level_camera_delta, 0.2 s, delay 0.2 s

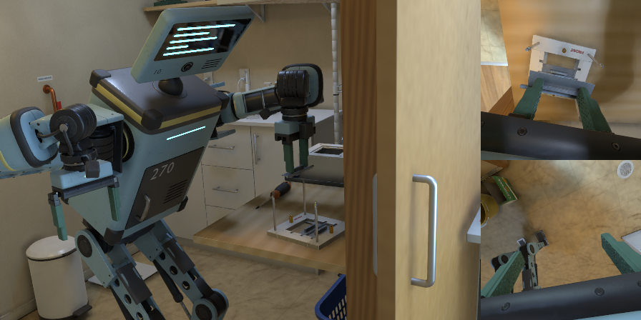R -333 370 973, 0 100 0, -70 0 -71, 110. L 120 362 1277, 0 100 0, 69 0 73, 49. Base. Camera 542, -2 26 97, 100 7 0

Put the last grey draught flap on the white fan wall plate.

R500500500 L500515500500500500490
